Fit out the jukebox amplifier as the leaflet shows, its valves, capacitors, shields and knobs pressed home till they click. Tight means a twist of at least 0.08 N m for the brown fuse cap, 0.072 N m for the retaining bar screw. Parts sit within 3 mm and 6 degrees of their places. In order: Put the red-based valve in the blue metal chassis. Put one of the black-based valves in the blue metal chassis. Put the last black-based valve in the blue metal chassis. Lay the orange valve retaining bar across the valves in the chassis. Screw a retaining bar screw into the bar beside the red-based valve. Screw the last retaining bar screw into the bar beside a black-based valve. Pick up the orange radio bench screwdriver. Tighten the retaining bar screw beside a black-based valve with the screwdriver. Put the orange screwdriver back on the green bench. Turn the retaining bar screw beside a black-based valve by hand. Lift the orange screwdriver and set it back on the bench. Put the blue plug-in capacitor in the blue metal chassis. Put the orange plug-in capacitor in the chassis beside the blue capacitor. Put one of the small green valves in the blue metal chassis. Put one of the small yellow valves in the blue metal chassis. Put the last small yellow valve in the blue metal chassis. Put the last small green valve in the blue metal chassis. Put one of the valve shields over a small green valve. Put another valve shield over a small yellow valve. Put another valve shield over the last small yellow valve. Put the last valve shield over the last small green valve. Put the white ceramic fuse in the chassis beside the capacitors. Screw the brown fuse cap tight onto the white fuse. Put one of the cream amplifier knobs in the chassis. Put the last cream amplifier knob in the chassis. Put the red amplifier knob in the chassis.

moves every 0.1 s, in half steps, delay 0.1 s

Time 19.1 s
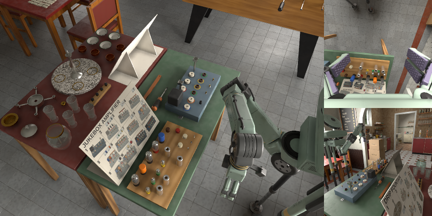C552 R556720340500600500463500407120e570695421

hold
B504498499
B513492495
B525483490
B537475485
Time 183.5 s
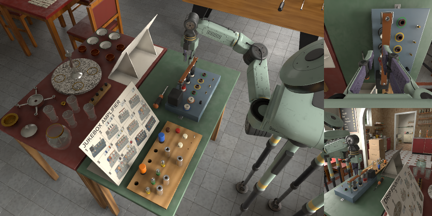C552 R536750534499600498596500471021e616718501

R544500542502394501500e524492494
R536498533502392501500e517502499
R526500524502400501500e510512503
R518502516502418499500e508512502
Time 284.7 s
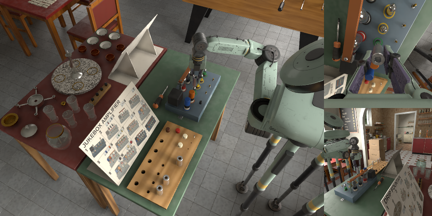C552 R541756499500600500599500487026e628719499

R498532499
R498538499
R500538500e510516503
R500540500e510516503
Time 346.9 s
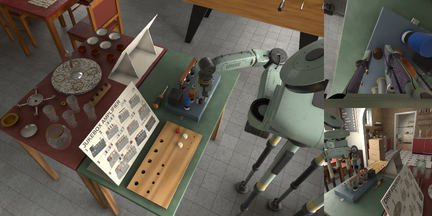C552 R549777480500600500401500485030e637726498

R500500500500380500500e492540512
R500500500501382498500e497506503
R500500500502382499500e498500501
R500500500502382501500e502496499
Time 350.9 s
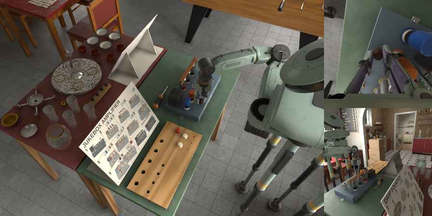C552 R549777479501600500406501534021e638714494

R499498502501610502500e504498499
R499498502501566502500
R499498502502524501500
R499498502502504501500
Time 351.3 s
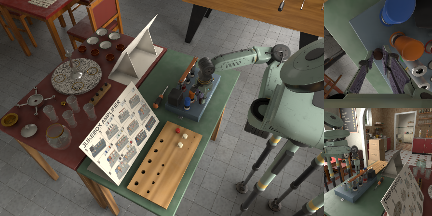C552 R549777479500600499445501584021e639714494

hold
R499498502502492501510
R499498502502450501509
R499498502502404501500
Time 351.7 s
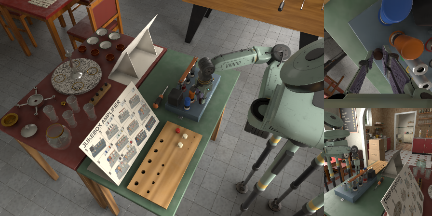C552 R549777479500600499441501581021e638716495

R499498502501382502500e498548516
R499498502501378502500
R499498502502378501500
R500500500502376501500e492548514
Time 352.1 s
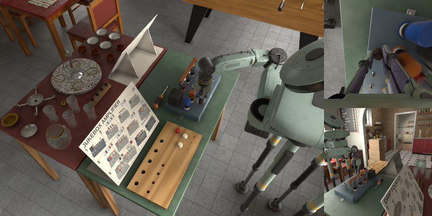C552 R549777480500600500400500508024e637727499

R500502500502380501500
R500500500500380500500e499508502
R500500500500382500500e501494498
R500500500500384500500e503488497
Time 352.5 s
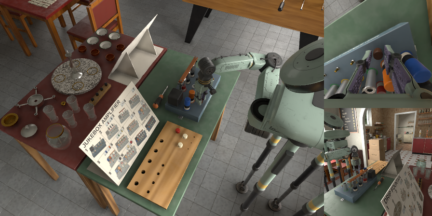C552 R549777480500600500433500425030e637731500

R500502500500384500500e500500500
R500500500502380501500e500500500
R501500498502382501500e500500500
R500500500500382500500e498504501
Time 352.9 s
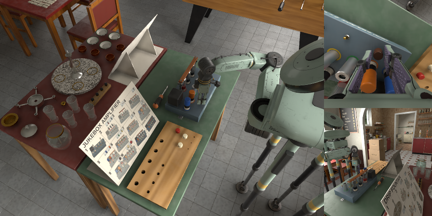C552 R549777480499600500516500401030e637730500

R500500500500380500500e500498500
R500500500502382501500e498506501
R500500500502380501500e501496498
R500500500501382498500e498502501
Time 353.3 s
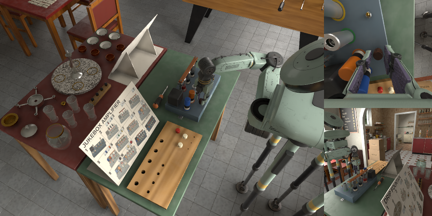C552 R549777480499600500587501451030e637731500

R500500500501380498500e500494500
R500500500500382500500e500500500
R502500501500382500500e502502501
R500500500500382500500e500500500
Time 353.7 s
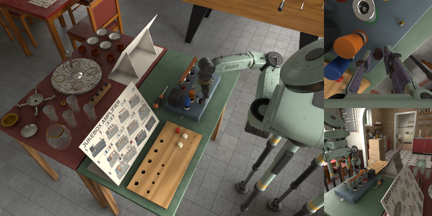C552 R549777480500600500592500538030e636731500

R500500500500382500500e499506502
R500500500500396500481e503490497
R500500500500482500500e507468491
R500498500500570500500e510456488
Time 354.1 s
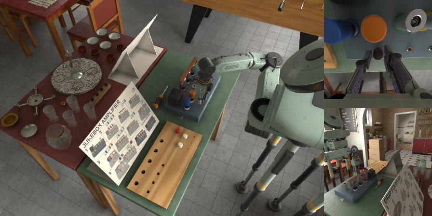C552 R549777480500600500542500591028e637728499

R500498500500612500500
R499500502500620500500e509452484
R500500500500620500500
R500500500500622500500
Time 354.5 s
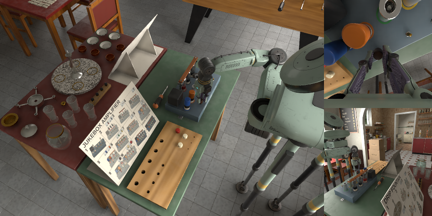C552 R549777479500600500594500533021e638718496

R499500502500620500500e504482493
R499500502500618500500e504502501
R500500500500618500500e502500501
R500498500500618500500e502496499
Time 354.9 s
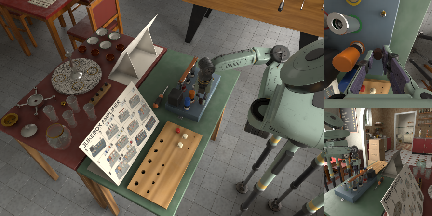C552 R549777479500600500584500446021e639716495

R500498500500618500500e501496498
R502498501500620500500e501508502
R502498501500618500500
R502498501500620500500e502500501
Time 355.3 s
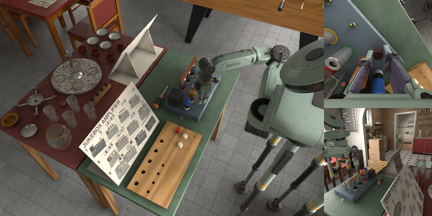C552 R549777480500600500510500401021e639715495

R500498500500618500500e502502501
R500498500500616500500e499506502
R500498500500620500500
R500498500500618500500e502500501
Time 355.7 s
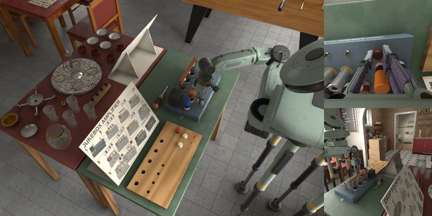C552 R549777480500600500428500430021e639715494

R500498500500618500500e501510504
R500498500500620500500e501504502
R500498500500618500500e502496499
R500498500500618500500e501496498
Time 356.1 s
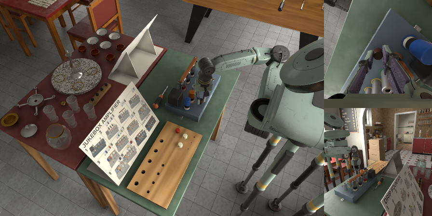C552 R549777480500600500401500512021e639716495

R500498500500618500500
R500498500500608500500
R500498500500568500500
R500498500500526500500
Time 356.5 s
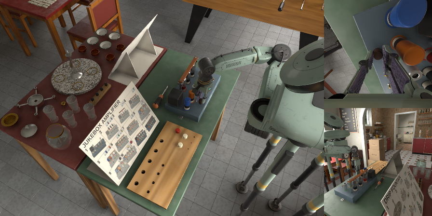C552 R549777480500600500441500581021e639711493

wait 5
R500496500
hold
hold
R500496500500456500510e500514508
R500496500500410500509
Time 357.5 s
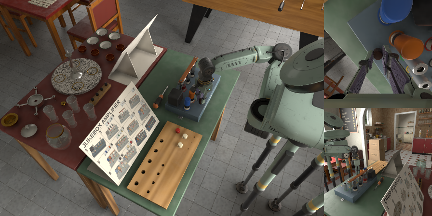C552 R549777480500600500442500581021e639712493

R500498500500394500500
R498500499500394500500e495544517
R498500499501394498500
R500500500501392498500
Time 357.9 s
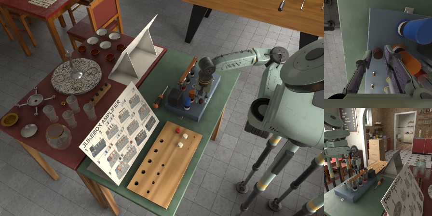C552 R549777480499600500401499516030e638722497

R500500500500390500500e494542513
R500500500500392500500
R500500500502392501500e491536510
R500502500502406501481e500498500
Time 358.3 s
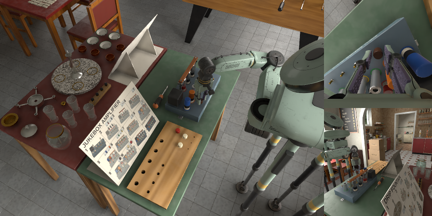C552 R549776480499600500422499438030e636731500

R500500500501484498500e505462491
R502500501500564500500
R500500500500602500500e510456486
R500500500498610499500
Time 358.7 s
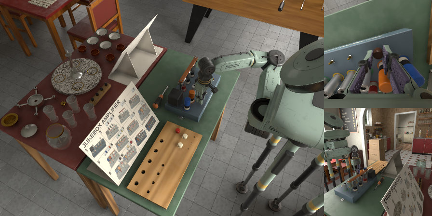C552 R549777480499600500418500442021e638723497

R500500500500608500500e507452483
R500500500499608502500
R500500500499608502500e504488495
R498500499500610500500
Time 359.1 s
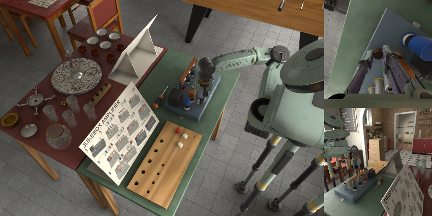C552 R550777479500600500402500519021e639716495

R498500501500612500500
R499498502499604502500
R500498500499566502500
hold
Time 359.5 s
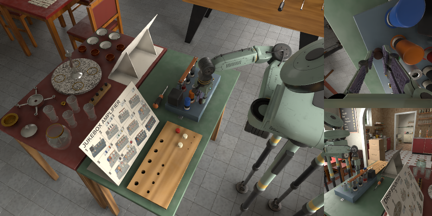C552 R549777479500600499441501581021e639710492

hold
hold
R499498502502502501511
hold
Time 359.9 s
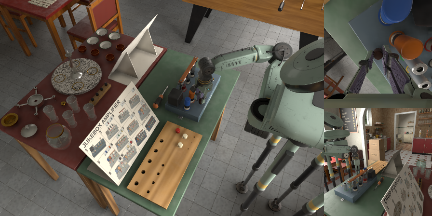C552 R549777479500600500445500584021e639710492

hold
hold
hold
hold
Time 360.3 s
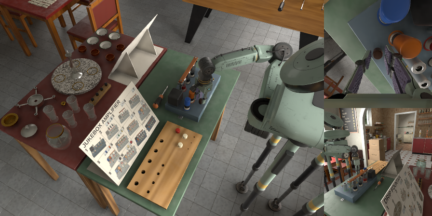C552 R549777480500600500446500584032e639709492

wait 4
R500502500
hold
hold
hold
R501488498500498500500
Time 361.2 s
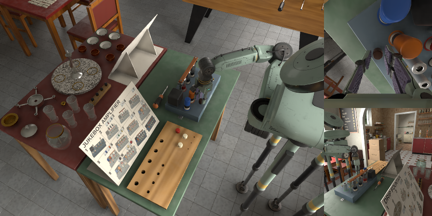C552 R549777480500600500446500584032e639710492

R501476496500492500500e503514505
R502466492500468500500e500534515
R504466487500442500500
R505480474500418500500
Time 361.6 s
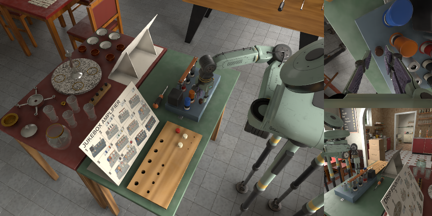C552 R550770478499600500428499569032e639714494

R507494462501400498500e490526514
R504504451501396498500e481522515
R498506441501396498507e467530522
R489510437500394500500e451536528
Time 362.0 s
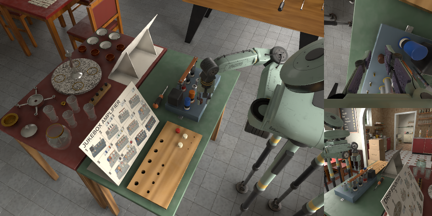C552 R550770468499600501400499499032e635721498

R479514434498392499500e434536527
R470520437499396498500e420534527
R463524440501396498500e406534523
R458526442500394500500e403538518
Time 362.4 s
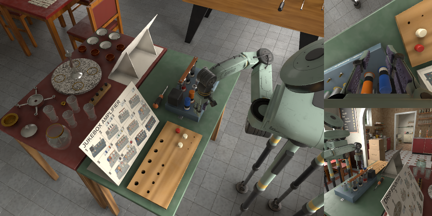C552 R544774454500600500431500428039e618728504

R454526443500392500500e410516510
R453526445500394500500e415500501
R453524447500396500500e413508498
R454520451499396502500e414524494
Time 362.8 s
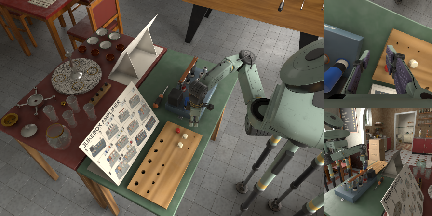C552 R534780442500600501505501400039e598731504

R459518455499396502500e421532492
R466516457500394500500e430534490
R475512464500396500500e451498488
R483510472500402500500e469490491
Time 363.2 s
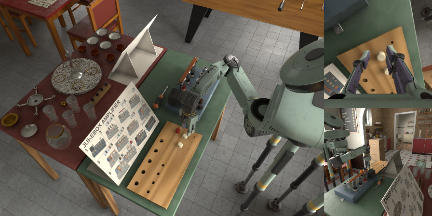C552 R526783433500600500575500434039e582735502

R487508480499410502500e473504492
R491506487499438502500
R495502495500466500500
R501500498
